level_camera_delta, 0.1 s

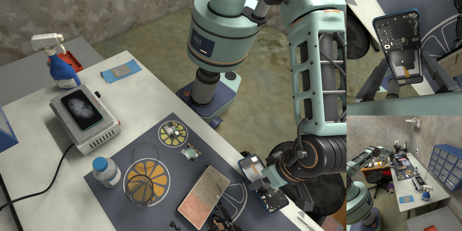R 300 530 123, 0 100 1, -92 0 -39, 72. Camera 579, 6 84 54, 100 -7 0

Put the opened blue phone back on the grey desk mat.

R529524481499501500492
